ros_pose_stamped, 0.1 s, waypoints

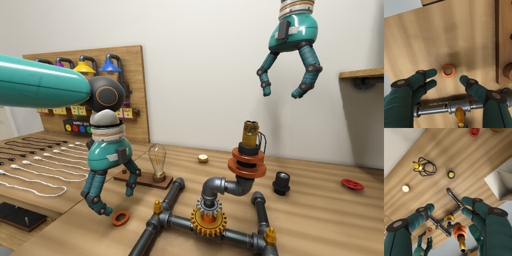R 542 -246 301, 0 1 -100, -85 -53 0, 51, tips 0 -35 146, 12 34 147, -12 34 147. L 493 147 60, -3 2 -100, 82 -57 -4, 42, tips 0 31 146, 12 -29 146, -12 -29 146. Base. Head -4 16. Camera 201 -7 311, 96 -7 -28, -7 -100 0
right_pose: {position: {x: 0.5424, y: -0.2462, z: 0.3014}, orientation: {x: -0.875, y: 0.484, z: 0.002, w: 0.002}}
right_gripper: {position: 0.0514}
right_thumb: {thumb_x: 0.0000, thumb_y: -0.0348, thumb_z: 0.1456}
right_index: {index_x: 0.0115, index_y: 0.0337, index_z: 0.1468}
right_middle: {middle_x: -0.0115, middle_y: 0.0337, middle_z: 0.1467}
left_pose: {position: {x: 0.4928, y: 0.1474, z: 0.0597}, orientation: {x: -0.885, y: -0.465, z: 0.011, w: 0.017}}
left_gripper: {position: 0.0425}
left_thumb: {thumb_x: 0.0000, thumb_y: 0.0306, thumb_z: 0.1458}
left_index: {index_x: 0.0115, index_y: -0.0288, index_z: 0.1464}
left_middle: {middle_x: -0.0115, middle_y: -0.0290, middle_z: 0.1465}
base: {forward: 0.0000, left: 0.0000, turn_left: 0.000}
head: {pan: -0.070, tilt: 0.279}

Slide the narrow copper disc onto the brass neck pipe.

right_pose: {position: {x: 0.5424, y: -0.2462, z: 0.3021}, orientation: {x: -0.875, y: 0.484, z: 0.002, w: 0.002}}
right_gripper: {position: 0.0515}
right_thumb: {thumb_x: 0.0000, thumb_y: -0.0351, thumb_z: 0.1457}
right_index: {index_x: 0.0115, index_y: 0.0341, index_z: 0.1469}
right_middle: {middle_x: -0.0115, middle_y: 0.0341, middle_z: 0.1468}
left_pose: {position: {x: 0.4925, y: 0.1473, z: 0.0587}, orientation: {x: -0.885, y: -0.465, z: 0.008, w: 0.012}}
left_gripper: {position: 0.1261}
left_thumb: {thumb_x: 0.0000, thumb_y: 0.0752, thumb_z: 0.1449}
left_index: {index_x: 0.0115, index_y: -0.0736, index_z: 0.1462}
left_middle: {middle_x: -0.0115, middle_y: -0.0738, middle_z: 0.1464}
base: {forward: -0.0002, left: 0.0000, turn_left: 0.000}
head: {pan: -0.060, tilt: 0.278}
